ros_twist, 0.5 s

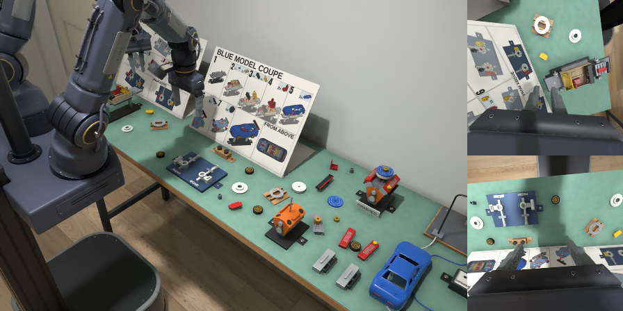R 413 -197 162, 0 0 -100, -1 100 0, 89. L 473 137 162, 0 0 -100, -90 43 0, 23. Base. Camera -287 -1020 807, 59 53 -62, 67 -74 1

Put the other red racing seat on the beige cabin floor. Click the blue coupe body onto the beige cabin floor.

right_twist: {linear: {x: 0.000, y: 0.001, z: 0.000}, angular: {x: 0.00, y: 0.00, z: 0.00}}
right_gripper: {position: 0.089}
left_twist: {linear: {x: 0.000, y: 0.001, z: 0.000}, angular: {x: 0.00, y: 0.00, z: 0.00}}
left_gripper: {position: 0.023}
cmd_vel: {linear: {x: -0.002, y: -0.250}, angular: {z: 0.002}}
